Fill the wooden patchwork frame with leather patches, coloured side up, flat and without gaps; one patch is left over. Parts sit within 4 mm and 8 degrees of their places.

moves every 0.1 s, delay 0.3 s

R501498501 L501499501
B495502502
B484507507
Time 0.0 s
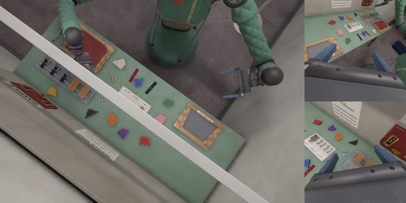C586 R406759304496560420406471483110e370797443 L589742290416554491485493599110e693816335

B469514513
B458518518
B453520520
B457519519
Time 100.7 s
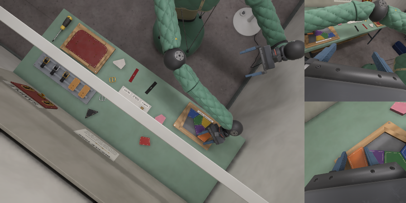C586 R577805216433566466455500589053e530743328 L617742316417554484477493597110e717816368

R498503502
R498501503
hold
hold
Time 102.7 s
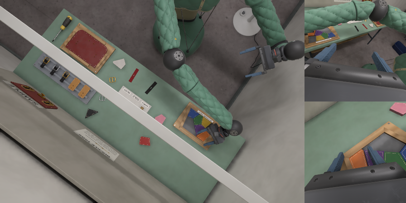C586 R577804217432566466455500589072e529743328 L617742316417554484477493597110e717816368

R449488513500494499500
R448495513500493499500
R448498514501493500500
R447498514501493500500
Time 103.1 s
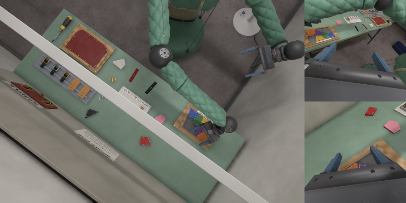C586 R563791220435565462449500586087e511732327 L617742316417554484477493597110e717816367

R446499515500493500500
R447499514500494500500e451496513
R446499514501494500500e451495516
R448498514501493499500
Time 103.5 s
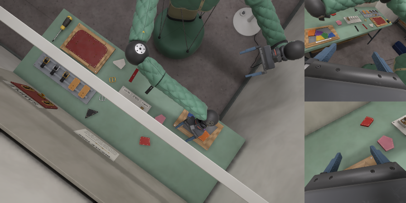C586 R541791226440566455440500580087e483726331 L617742316417554484477493597110e717816368

R447499515500493500500
R448499514500493500500
R447499514500493500500e455500524
R447498514500493499500e457500525
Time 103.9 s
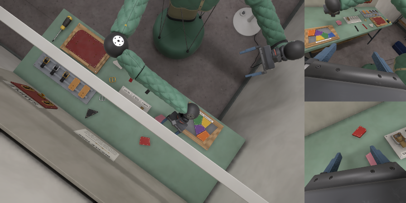C586 R519791232445566449432500574087e459722339 L617742316417554484477493597110e717816368

R448498514501493500500e458502527
R448499514501493500500e460503528
R447499514500493500500e460506530
R448498514500494499500e463504531
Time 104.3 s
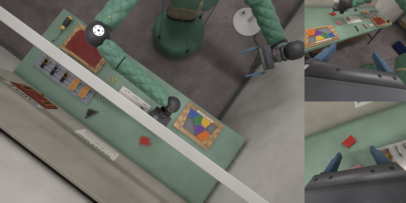C586 R498791237450566444425500566087e438721351 L617742316417554484477493597110e717816368

R447499514500494500500
R447499514500493500500
R448499514500493500500e467509534
R447499515500493499500e469506536
